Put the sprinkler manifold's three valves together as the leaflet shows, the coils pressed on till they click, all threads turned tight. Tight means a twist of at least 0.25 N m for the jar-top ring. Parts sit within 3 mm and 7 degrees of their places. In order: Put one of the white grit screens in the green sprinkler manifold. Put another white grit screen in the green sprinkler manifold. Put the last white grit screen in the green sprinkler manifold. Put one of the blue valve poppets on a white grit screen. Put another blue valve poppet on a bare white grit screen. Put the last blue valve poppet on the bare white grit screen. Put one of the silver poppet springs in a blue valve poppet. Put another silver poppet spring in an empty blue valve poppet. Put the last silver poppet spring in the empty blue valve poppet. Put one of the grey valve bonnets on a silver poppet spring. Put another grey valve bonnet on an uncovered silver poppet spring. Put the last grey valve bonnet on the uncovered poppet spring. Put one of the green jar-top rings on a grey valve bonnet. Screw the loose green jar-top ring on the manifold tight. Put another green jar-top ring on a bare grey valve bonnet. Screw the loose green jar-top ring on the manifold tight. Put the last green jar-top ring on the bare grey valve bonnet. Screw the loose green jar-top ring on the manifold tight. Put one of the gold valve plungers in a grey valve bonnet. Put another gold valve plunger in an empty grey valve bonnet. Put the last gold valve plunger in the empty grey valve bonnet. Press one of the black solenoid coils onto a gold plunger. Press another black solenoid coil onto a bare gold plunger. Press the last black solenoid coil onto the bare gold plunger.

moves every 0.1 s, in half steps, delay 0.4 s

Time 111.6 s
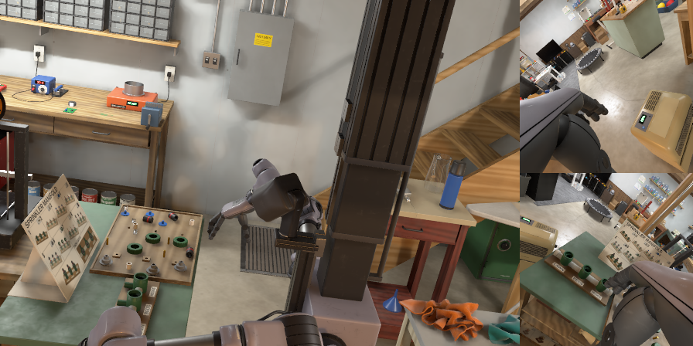C521 R510714660500600500400500499096t515488623i526605624m505606625r484606622l460602603e577707715 L437714466500600500600500501096t515512623i526395624m505394625r484394622l460398603e542661466

hold
R500498500 L500498500
R500492500e500492500 L500492500e500492500
R500484500e496488500 L500484500e500484500
R500476500e496480500 L500476500e500476500
R500470500e498470501 L500472500e500470500
R500464500e500462500 L500464500e500462500
R499456498e508448497 L500456500e500458500
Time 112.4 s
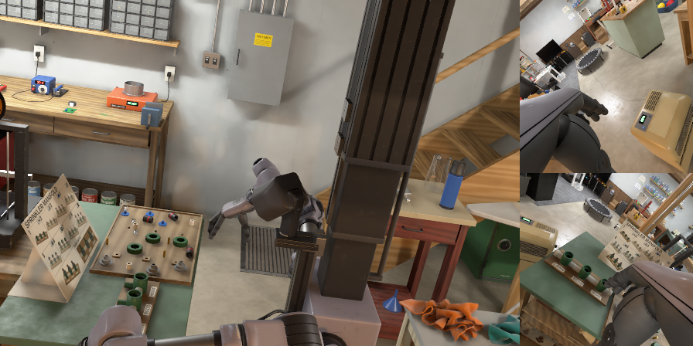C521 R510713660500600500400500499096t515488623i526605624m505606625r484606622l460602603e577706715 L437713466500600500600500501096t515512623i526395624m505394625r484394622l460398603e542661466

R499450498e520434494 L500448500e499454503
R500446500e528426491 L500446500e499454503
R500448500e520434494 L500448500e499454503
R500454500e503454498 L500456500e500456500
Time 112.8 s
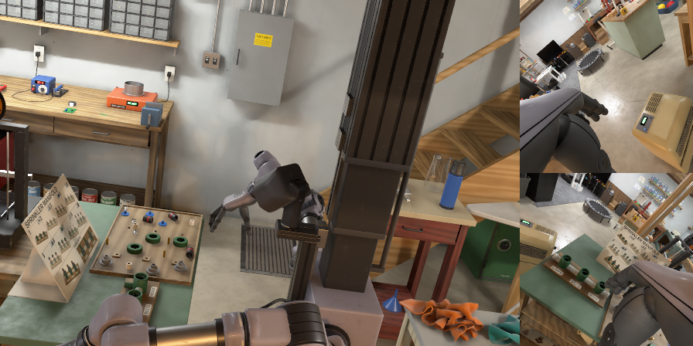C521 R510707660500600500400500499096t515488623i526605624m505606625r484606622l460602603e577701715 L437707466500600500600500501096t515512623i526395624m505394625r484394622l460398603e542655466

R500456500e496462500 L500456500e500456500
R500458500e497460502 L500458500e500456500
R500456500e502454499 L500456500e500456500
R500458500e498458501 L500458500e500456500
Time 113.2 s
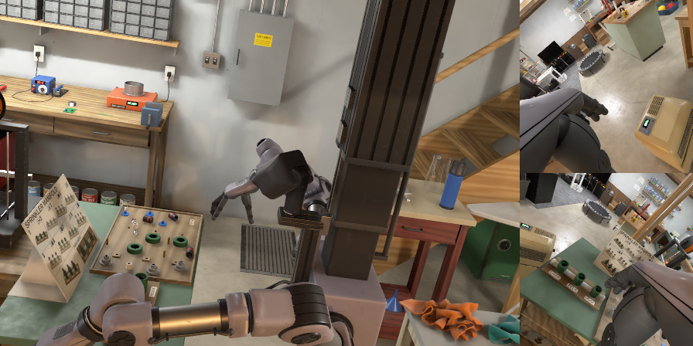C521 R510695660500600500400500499096t515488623i526605624m505606625r484606622l460602603e582686714 L437695466500600500600500501096t515512623i526395624m505394625r484394622l460398603e542645467

R500456500e500456500 L500456500e500456500
R500458500e497460502 L500458500e500456500
R500456500e502452499 L500456500e500456500
R499458498e500456500 L500458500e500456500
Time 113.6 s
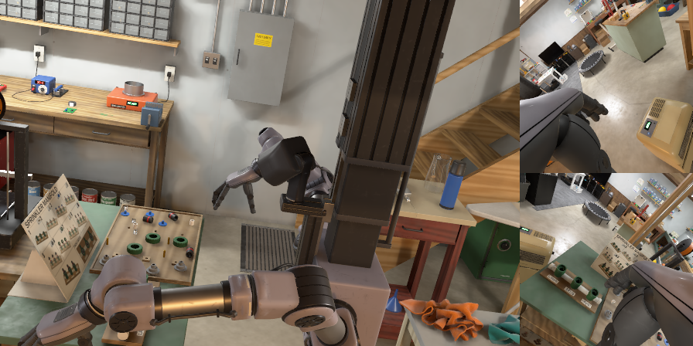C521 R510686660500600500400500499096t515488623i526605624m505606625r484606622l460602603e581678714 L437686466500600500600500501096t515512623i526395624m505394625r484394622l460398603e542636467

R500458500e498460501 L500458500e500456500
R500458500e494464502 L500458500e500458500
R500454500e502454499 L500456500e500456500
R500456500e500454500 L500456500e500456500
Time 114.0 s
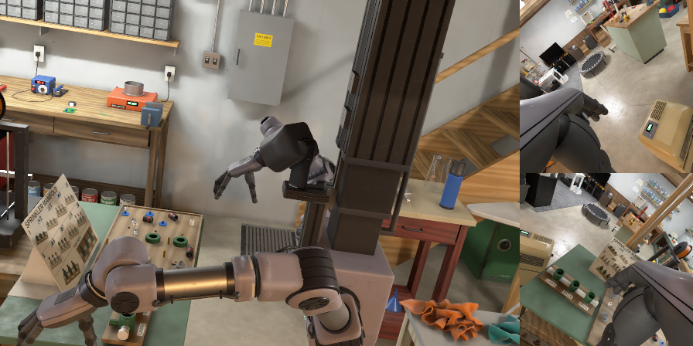C521 R510677660500600500400500499096t515488623i526605624m505606625r484606622l460602603e581669714 L437677466500600500600500501096t515512623i526395624m505394625r484394622l460398603e542627467

R500454500e503452498 L500454500e500456500
R500456500e500456500 L500456500e500456500
R500458500e497460502 L500458500e500456500
R500458500e497460502 L500458500e500456500
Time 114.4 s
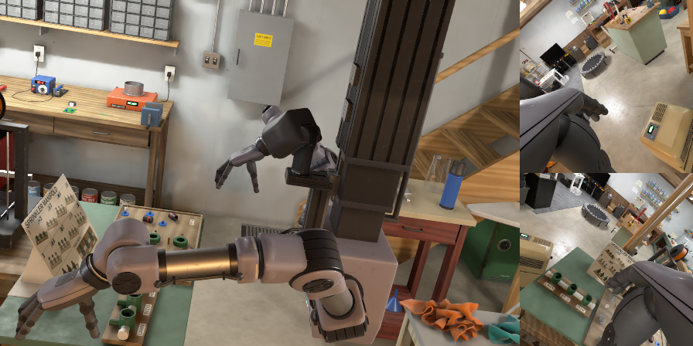C521 R510668660500600500400500499096t515488623i526605624m505606625r484606622l460602603e581660714 L437668466500600500600500501096t515512623i526395624m505394625r484394622l460398603e542618467

R500458500e497460502 L500458500e500456500
R500456500e502454499 L500456500e500456500
R500456500e502454499 L500454500e500456500
R500456500e503454498 L500456500e500458500
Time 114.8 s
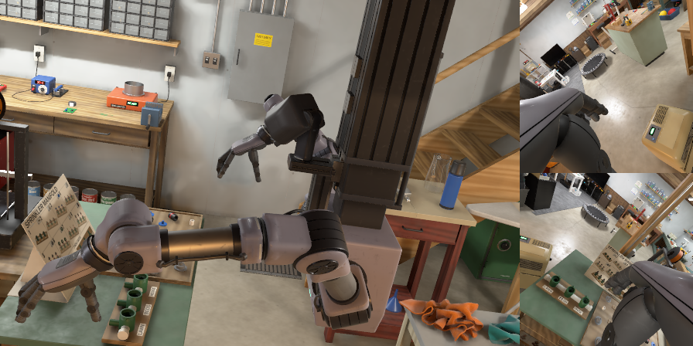C521 R510660660500600500400500499096t515488623i526605624m505606625r484606622l460602603e581651714 L437660466500600500600500501096t515512623i526395624m505394625r484394622l460398603e542609467

R500458500e500458500 L500458500e500458500
R500458500e498458501 L500458500e500456500
R500458500e498460501 L500458500e500456500
R500458500e500458500 L500458500e500458500
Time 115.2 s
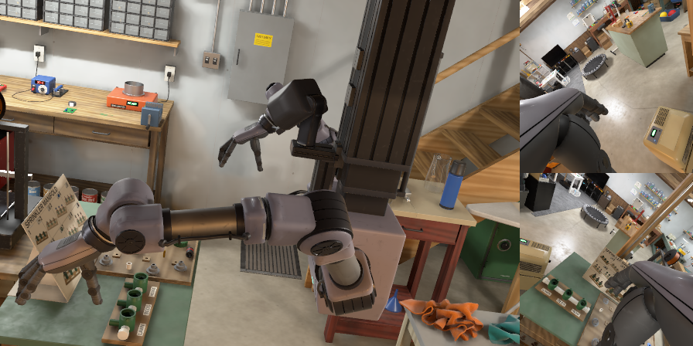C521 R510651660500600500400500499096t515488623i526605624m505606625r484606622l460602603e581642714 L437650466500600500600500501096t515512623i526395624m505394625r484394622l460398603e542600467

R500460500e498462501 L500460500e500458500
R500458500e500458500 L500458500e500458500
R500458500e498460501 L500460500e500458500
R500458500e494464502 L500460500e500456500
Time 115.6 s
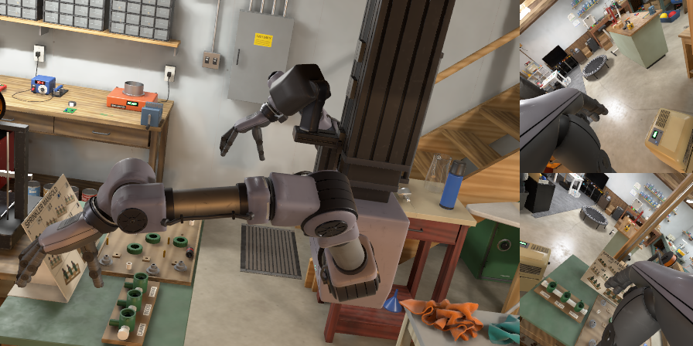C521 R510642660500600500400500499096t515488623i526605624m505606625r484606622l460602603e581633714 L437642466500600500600500501096t515512623i526395624m505394625r484394622l460398603e542591467

R500466500e477482508 L500466500e499460498
R500472500e469494508 L500472500e499464498
R500480500e480492506 L500480500e499474498
R500488500e496490500 L500488500e500486500
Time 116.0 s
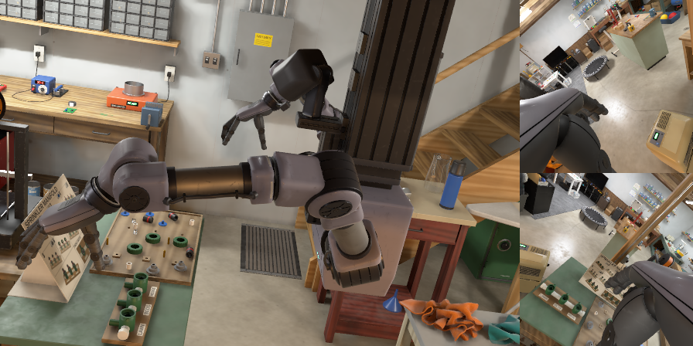C521 R510633660500600500400500499096t515488623i526605624m505606625r484606622l460602603e581624714 L437633466500600500600500501096t515512623i526395624m505394625r484394622l460398603e542583467

hold
hold
hold
hold
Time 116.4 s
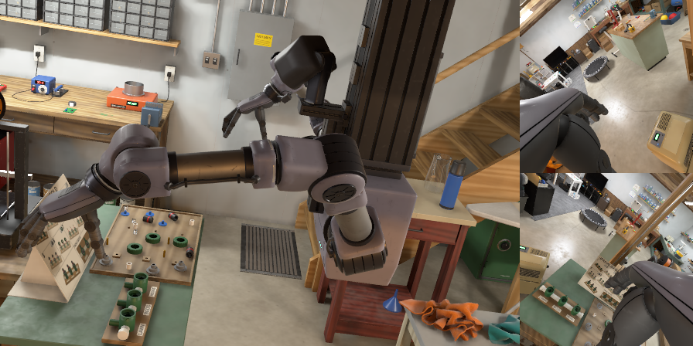C521 R510628660500600500400500499096t515488623i526605624m505606625r484606622l460602603e576622715 L437628466500600500600500501096t515512623i526395624m505394625r484394622l460398603e542576466

hold
Rr500497501
Rr502477499l503488505
Rr505443480l509458503
Rr504440455l513438479
Rr502462450l509452455
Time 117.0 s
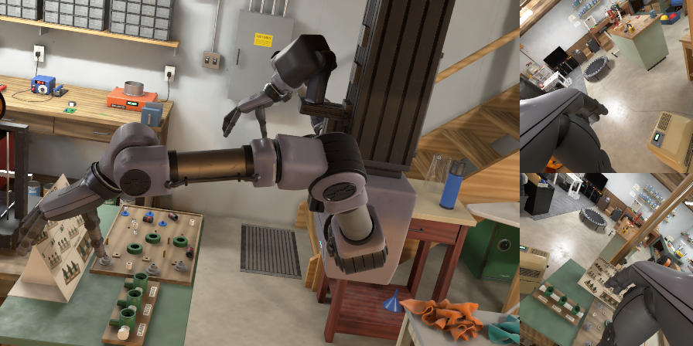C521 R510628660500600500400500499096t515488623i526605624m505606625r484606622l460602603e576621715 L437628466500600500600500501096t515512623i526395624m505394625r484394622l460398603e542575466

Rl503479456
hold
Rr500500494l500500493
Rl500500497 B500499501
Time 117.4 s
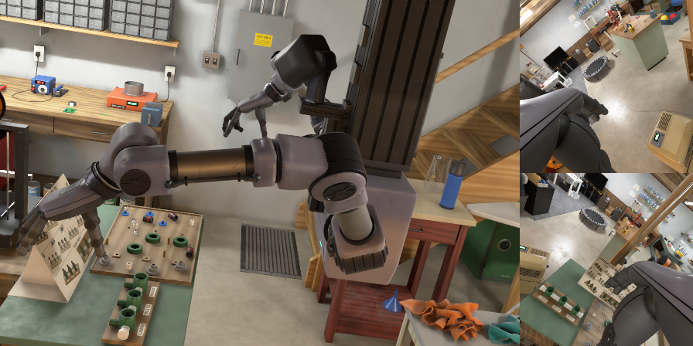C521 R510628660500600500400500499096t515488623i526605624m505606625r489550602l469558605e576621715 L437628466500600500600500501096t515512623i526395624m505394625r484394622l460398603e542575466

B498494505
B495485512
B491474520
B488464528
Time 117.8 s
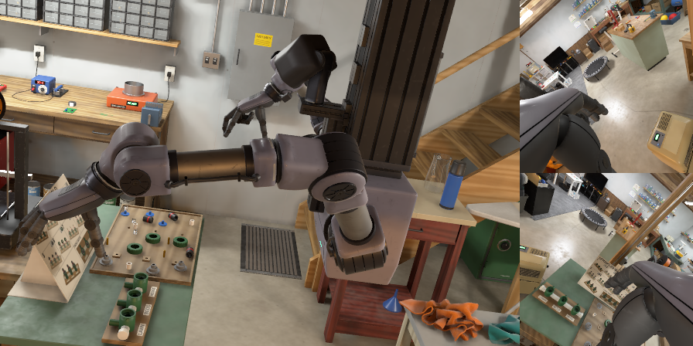C521 R510628660500600500400500499096t515488623i526605624m505606625r489539569l473537561e577621715 L437628466500600500600500501096t515512623i526395624m505394625r484394622l460398603e542575466

B486456534
B484448541
B482442545
B481437549
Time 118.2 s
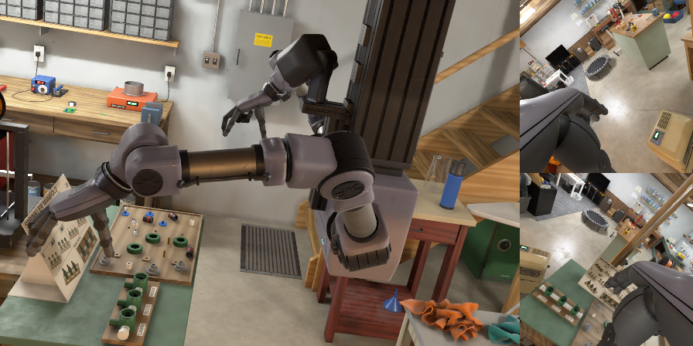C521 R509628663500600500400500496096t515488623i526605624m505606625r489540566l473537559e574621721 L442627467500600500600500505096t515512623i526395624m505394625r484394622l460398603e547575471

B480433552
B480431554
B479430555
B480433553
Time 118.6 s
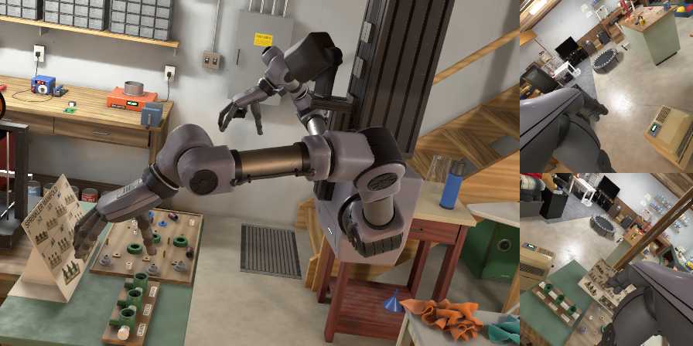C521 R506628675500600500401500485096t515488623i526605624m505606625r489540566l473537559e564621739 L461628473500600500599500516096t515512623i526395624m505394625r484394622l460398603e564575488

B481435551
B482437549
B483443545
B484451539
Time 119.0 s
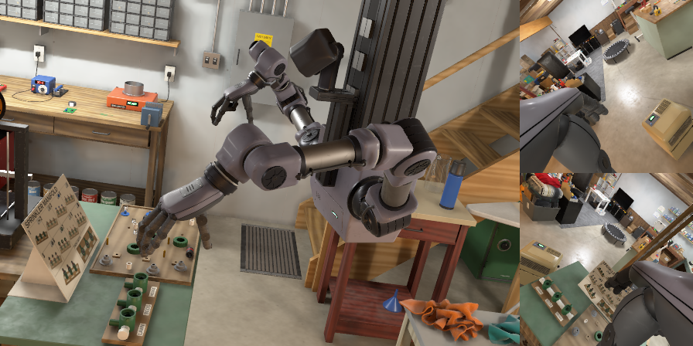C521 R498628690500600500405500470096t515488623i526605624m505606625r489540566l473537559e546621763 L485628484500600500595500530096t515512623i526395624m505394625r484394622l460398603e585575514

B486458534
B489467526
B493476519
B496486511
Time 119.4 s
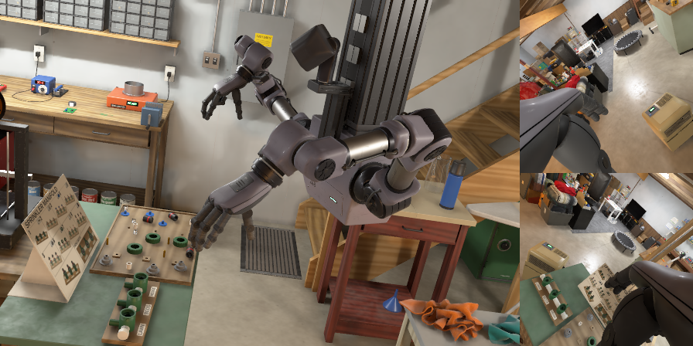C521 R490628703500600500410500457096t515488623i526605624m505606625r489540566l473537559e527621781 L505628497499600500590500543096t515512623i526395624m505394625r484394622l460398603e600575541

hold
hold
hold
hold
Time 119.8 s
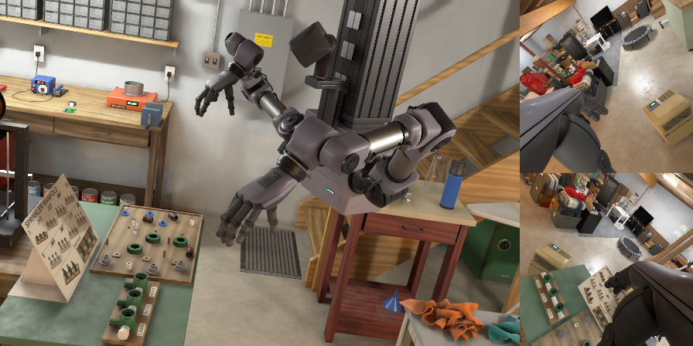C521 R484628710500600500414500450096t515488623i526605624m505606625r489540566l473537559e514621791 L516628505500600500586500551096t515512623i526395624m505394625r484394622l460398603e607575557

hold
hold
R501500494499498498500
R505502485494494494500
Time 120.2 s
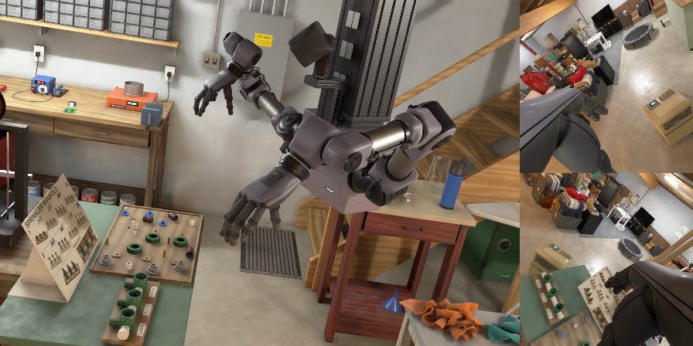C521 R483628710500600500414500449096t515488623i526605624m505606625r489540566l473537559e513621791 L517628506500600500586500551096t515512623i526395624m505394625r484394622l460398603e607575558

R506504472487488492500
R509502459481482489500
R514502448477478484500
R520498439470476479500
R525492432463472472500
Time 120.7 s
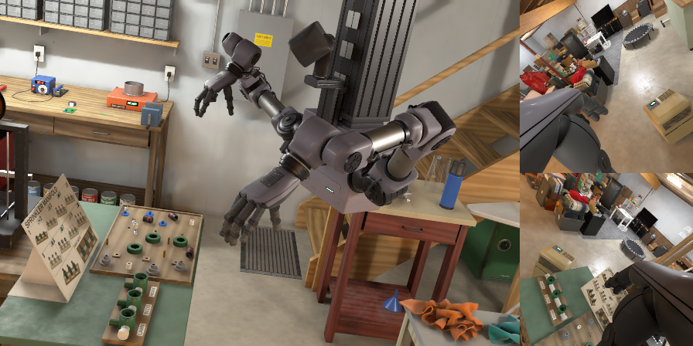C521 R484628708502600497415500447096t515488623i526605624m505606625r489540566l473537559e514620792 L517628506500600500586500551096t515512623i526395624m505394625r484394622l460398603e607575558

R528482425455470467500
R529472427449470462500
R528458425441472457500e449578462
R520444432436474449500e459580462
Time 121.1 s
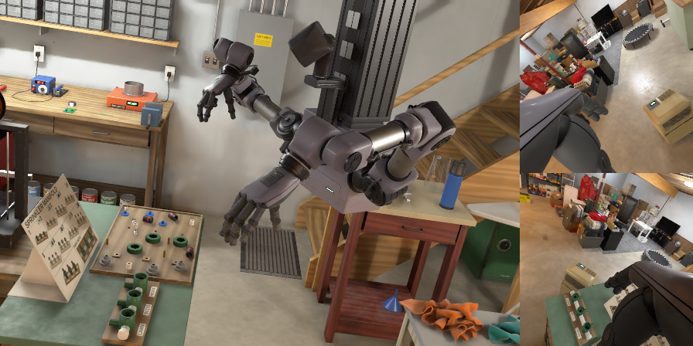C521 R488628696516597480425499434096t515488623i526605624m505606625r489540566l473537559e507626789 L517628506500600500586500551096t515512623i526395624m505394625r484394622l460398603e607575558

R505432445431478442500e468584461
R484420458427482431500
R457420473427490424500
R435432485427494414500
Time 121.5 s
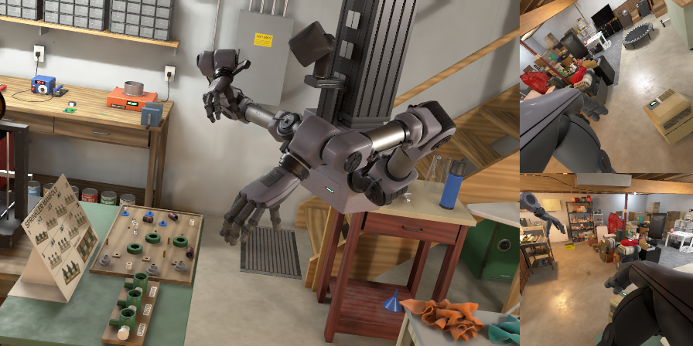C521 R495620681548576455439491421096t515488623i526605624m505606625r489540566l473537559e498639783 L517627506500600500586500551096t515512623i526395624m505394625r484394622l460398603e607575558

R424456492433498408500
R415484498438500400500
R402512506444502391500
R388546515450502387500
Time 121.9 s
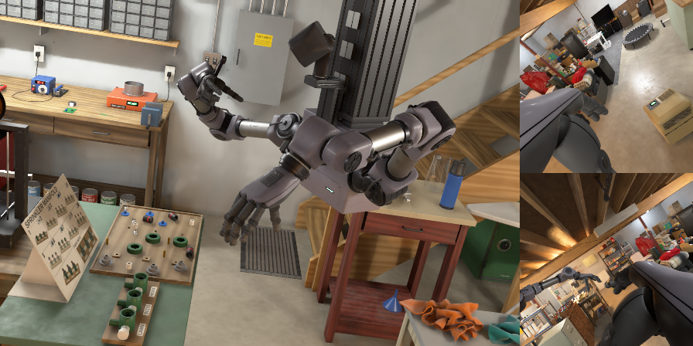C521 R492602673577515438441479422096t515488623i526605624m505606625r489540566l473537559e492658773 L517628506500600500586500551096t515512623i526395624m505394625r484394622l460398603e607575558

R373584521452502378500
R368628521456504373500
R365678520462498360500
R366734518462488341500
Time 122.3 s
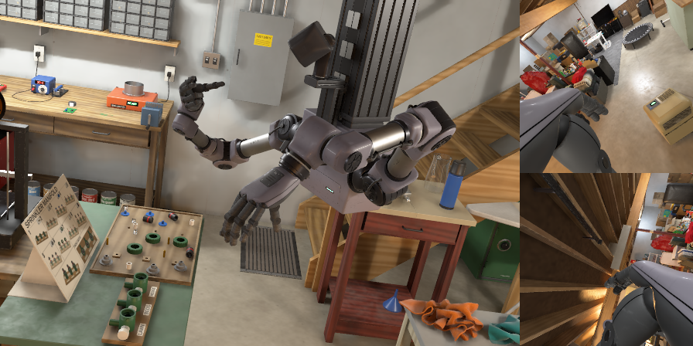C521 R473597674559438448431494428096t515488623i526605624m505606625r489540566l473537559e497683762 L517628506500600500586500551096t515512623i526395624m505394625r484394622l460398603e607575558

R387784509459478326500
R427802497456478329500
R454768499456486347500
R462700508458498377500
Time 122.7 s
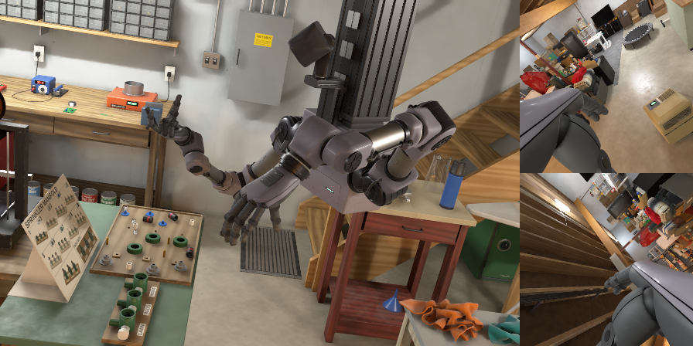C521 R442626679479406474445534423096t515488623i526605624m505606625r489540566l473537559e517706750 L517628506500600500586500551096t515512623i526395624m505394625r484394622l460398603e607575558

R461644521462508401500
R465626527462516408500
R475616531462522412500
R484606534464526416500
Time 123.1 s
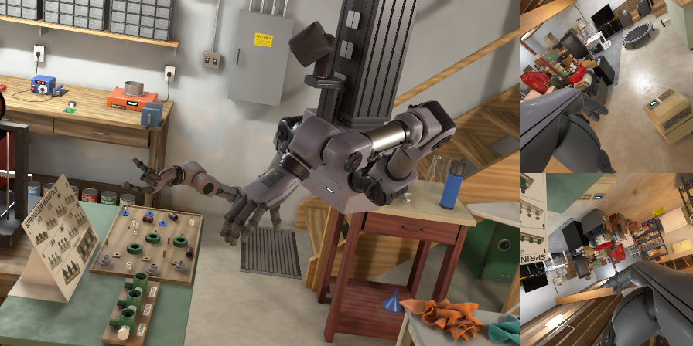C521 R424685680405472487502536407096t515488623i526606624m505606625r489540566l473537559e535714747 L517628506500600500586500551096t515512623i526395624m505394625r484394622l460398603e607575558

R492600536465532420500
R500588536468534425500
R504580536472538430500
R506566534474538438500
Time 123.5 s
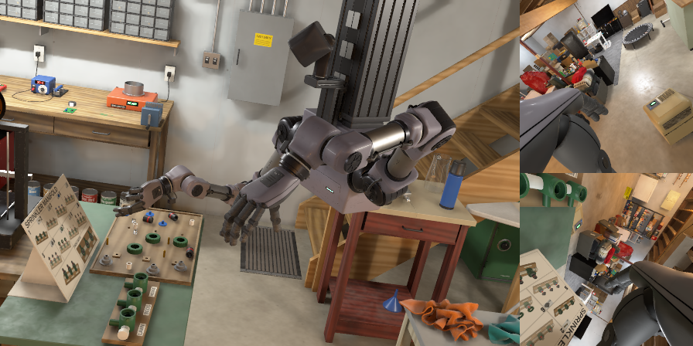C521 R418713686406533498504506400096t515488623i526606624m505606625r489540566l473537559e530712749 L517628506500600500586500551096t515512623i526395624m505394625r484394622l460398603e607575558

R509560532475538443500
R509552532477538446500
R509542528481536453500
R509536525484536458500
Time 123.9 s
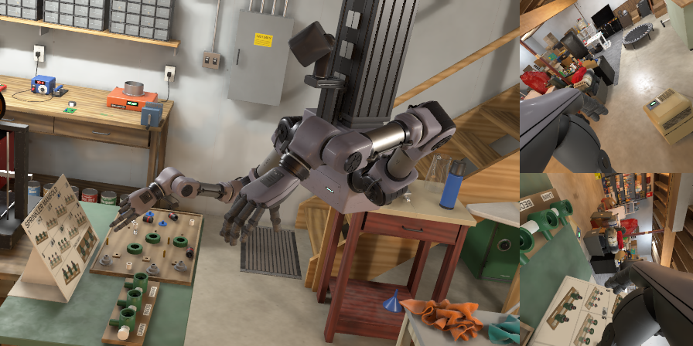C521 R419732694435576507477489403096t515488623i526606624m505606625r489540566l473537559e525709751 L517628506500600500586500551096t515512623i526395624m505394625r484394622l460398603e607575558

R511532524488534463500
R510526522488530467500
R508520519490524473500
R505516516493520478500
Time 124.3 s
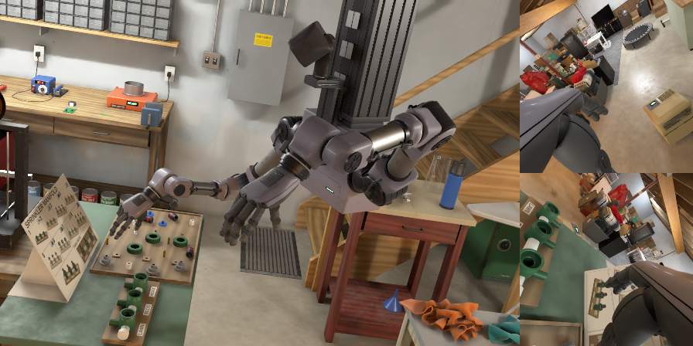C521 R422743700469595506448488415096t515488623i526606624m505606625r489540566l473537559e522707752 L517628506500600500586500551096t515512623i526395624m505394625r484394622l460398603e607575558

R505512511495518482500
R504508507497512488500
R502504506497508492500
hold
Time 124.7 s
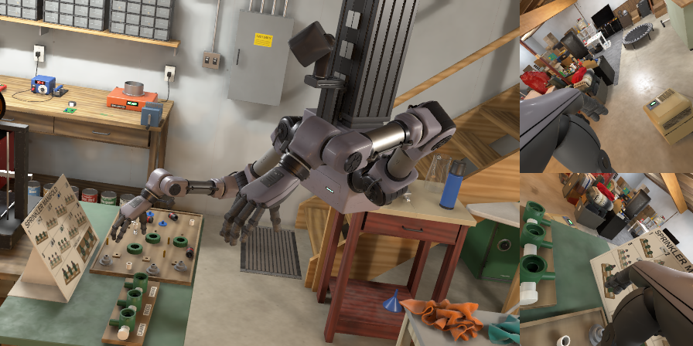C521 R425749704492600502430495429096t515488623i526606624m505606625r489540566l473537559e520706753 L517628506500600500586500551096t515512623i526395624m505394625r484394622l460398603e607575558

hold
hold
R502526499t500502501i500498501m500498500
R502556499t500505501i499495501m500494500
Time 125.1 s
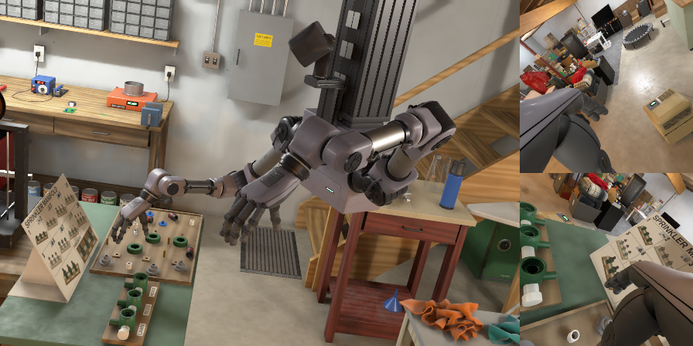C521 R426750706500600500424500435096t515488623i526606624m505606625r489540566l473537559e518705753 L517628506500600500586500551096t515512623i526395624m505394625r484394622l460398603e607575558

R502582499t500509501i499491501m500491500
R500590500t500510501i499490500m500489500
R500580500t500511500i499490500m500489500
R500558500t500511500i499490500m500489500
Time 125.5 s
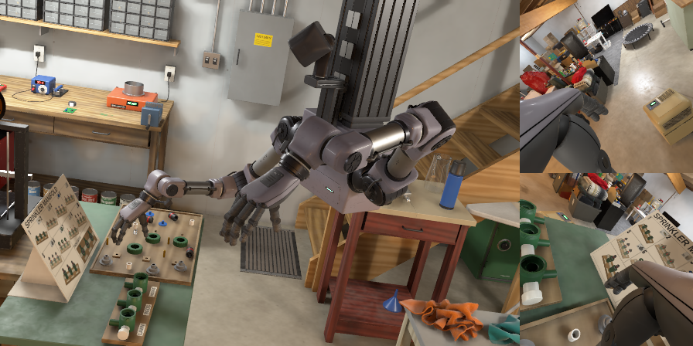C521 R426754706500600500424500435096t515489623i526604625m505605625r489540566l473537559e519706753 L517628506500600500586500551096t515512623i526395624m505394625r484394622l460398603e607575558

R500530500t500511500i499490500m500489500
Rt500511500i499490500m500489500
Rt500511500i499490500m500489500
Rt500510500i499489500m500489500
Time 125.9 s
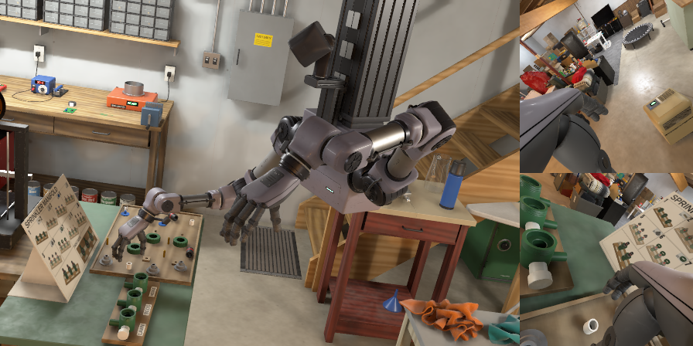C521 R426770706500600500424500434075t515502625i525591626m505592625r489540566l473537559e520710745 L517628506500600500586500551096t515512623i526395624m505394625r484394622l460398603e607575558

Rt500510500i499489500m500489500
Rt500509500i499494500m500495500
Rt500503500i500496500m500496500
Rt500503500i500498500m500498500
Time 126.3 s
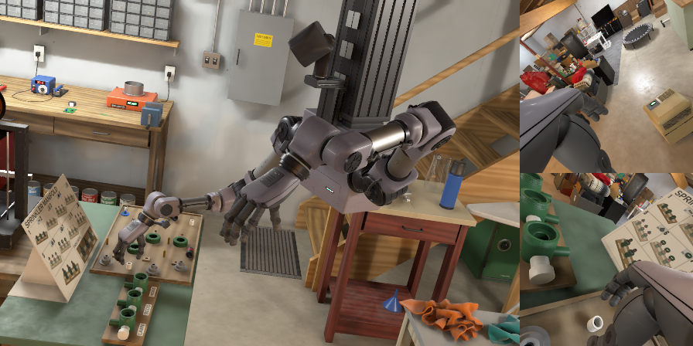C521 R426773705500600500424500435048t515515625i523578626m505578625r489540566l473537559e520711743 L517628506500600500586500551096t515512623i526395624m505394625r484394622l460398603e607575558

Rt500503499i500496499m500496499r500501499
Rt500502500i500499500m500499500r500501500
hold
hold
hold
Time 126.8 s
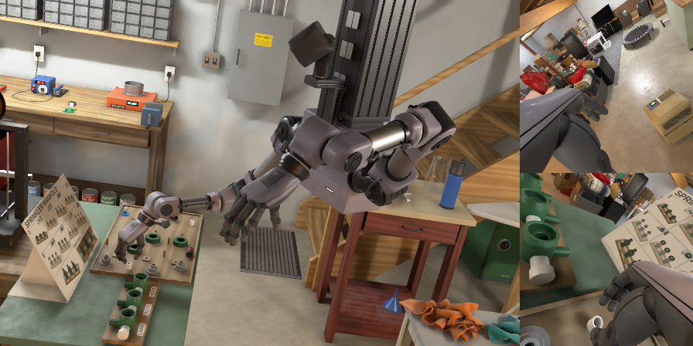C521 R426773705500600500424500435030t515524625i522569626m505569625r489540566l473537559e520711743 L517628506500600500586500551096t515512623i526395624m505394625r484394622l460398603e607575558

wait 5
R500504500
R499512503
R498520501
R498522501
R500520500t500503500i500496500m500497500
R501514502t500505500i499494500m500495500
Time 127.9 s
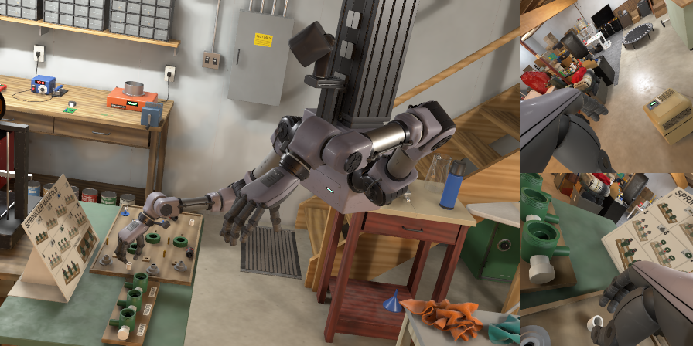C521 R426773706500600500424500435028t515526625i522568626m505568625r489541566l473537559e520711743 L517628506500600500586500551096t515512623i526395624m505394625r484394622l460398603e607575558

R500508500t500505500i499494500m500495500
Rt500505500i499494500m500495500
Rt500505500i500495500m500495500
Rt500501500i500498500m500499500
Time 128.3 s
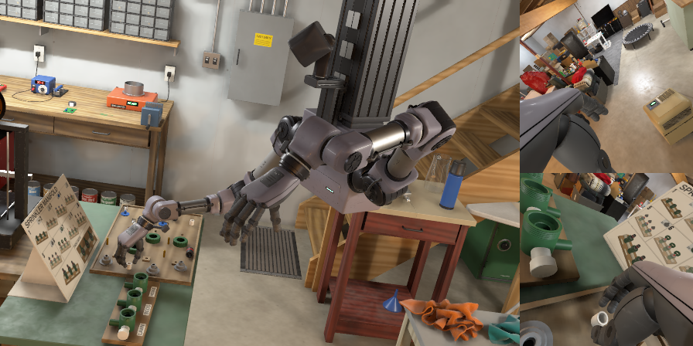C521 R426777706500600500424500435024t515527625i522566626m505567625r489541566l473537559e520711741 L517628506500600500586500551096t515512623i526395624m505394625r484394622l460398603e607575558

Rt500505499i500496499m500498499r500500499l500500499
Rt500508497i500496498m500498498r500500497l500500497
hold
Rt501508498i500495499m500496499r500500497
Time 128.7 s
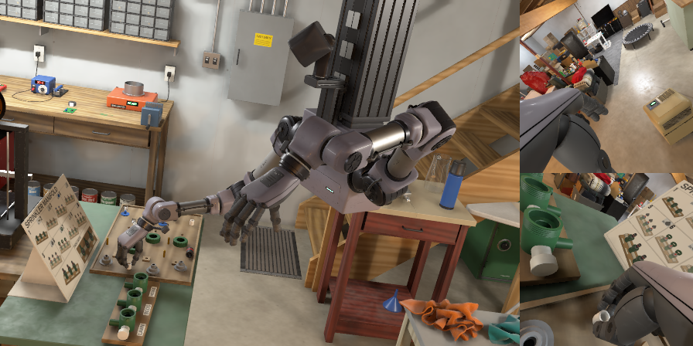C521 R426778706500600500424500435013t515532625i522560626m505561626r489541566l473537559e520711741 L517628506500600500586500551096t515512623i526395624m505394625r484394622l460398603e607575558

Ri500494499r500500497l500500498
Rl500500498
R498490489500498500500t501508498r500500497l500500498
R495472470500494500500t501509497l500501498
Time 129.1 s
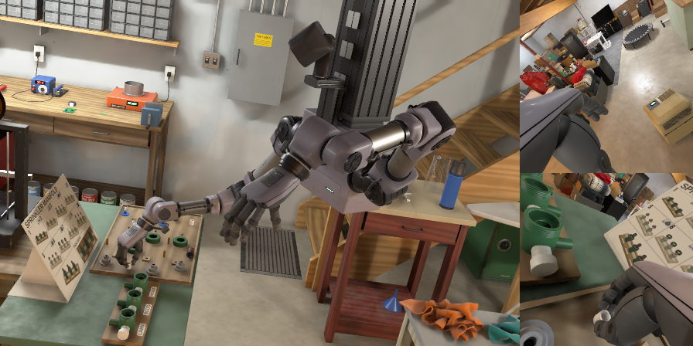C521 R426778706500600500424500435012t515533624i522560625m505561625r489541563l473537557e520711741 L517628506500600500586500551096t515512623i526395624m505394625r484394622l460398603e607575558

R487458439500486500500r500501497l500501498
R480456406500480500500
R476458382500474500500t502509498r500501498l500501498
R478460371500472500500
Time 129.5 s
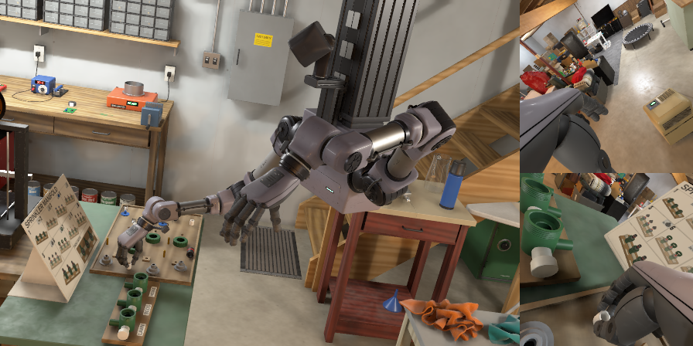C521 R426777705500600500425500434011t515533624i521559626m505560625r489541560l473537554e520711741 L517628506500600500586500551096t515512623i526395624m505394625r484394622l460398603e607575558

R486462371500472500500r500501498
R496466369500470500500
R511470366500470500500r500501499l500501499
R528476367500468500500
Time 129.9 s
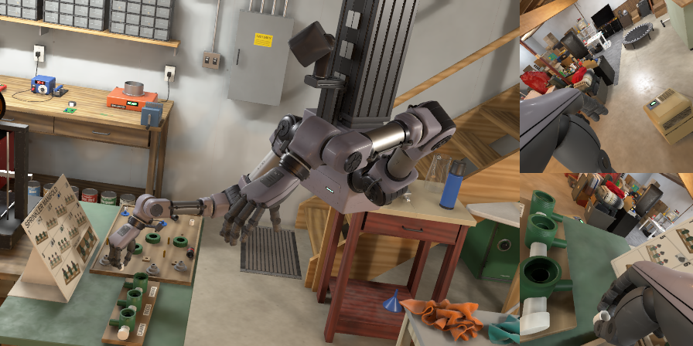C521 R422768685500600500436500423011t515533624i521559626m505560625r488542557l473539552e514712729 L517628506500600500586500551096t515512623i526395624m505394625r484394622l460398603e607575558

R544482374500470500500
R558488376500470500500
R569492382499470498500
R571494385499470498500
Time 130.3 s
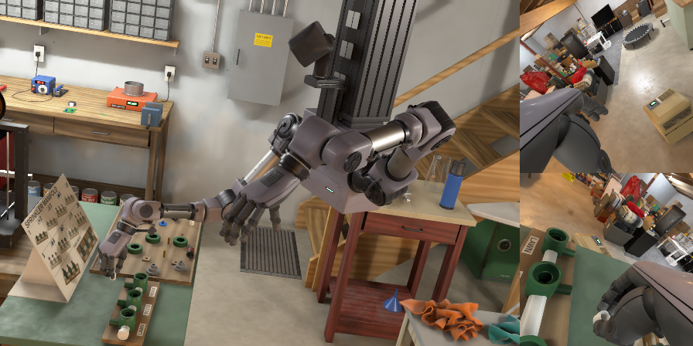C521 R422761658500600500453500412011t516533624i521559626m505560625r488543556l472540551e508709708 L517628506500600500586500551096t515512623i526395624m505394625r484394622l460398603e607575558

R563498399500474500500
R544504424500484500500
R525508450500492500500
R511506476
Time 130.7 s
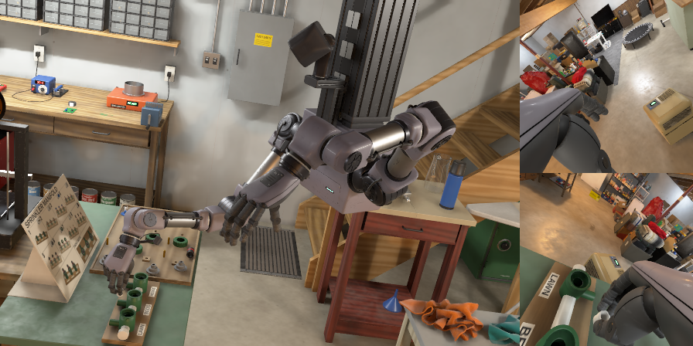C521 R434759633500600500474500403011t516533624i521559626m505560625r488543556l472540551e511706690 L517628506500600500586500551096t515512623i526395624m505394625r484394622l460398603e607575558

hold
hold
hold
R498500501495500496500
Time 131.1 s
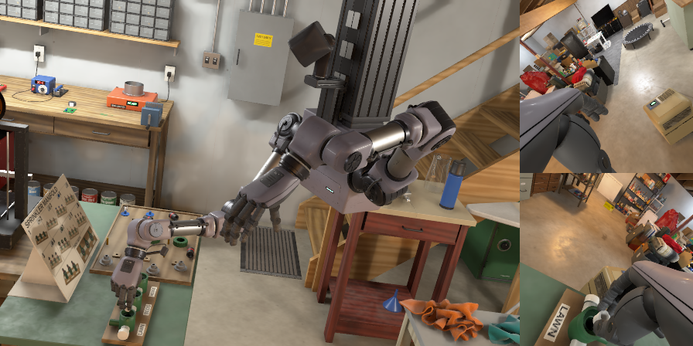C521 R442760618500600500484500401011t516533624i521559626m505560625r488543556l472540551e515704679 L517628506500600500586500551096t515512623i526395624m505394625r484394622l460398603e607575558

R498500504491500494500
R498502504492500495500
R501506502
R502512499
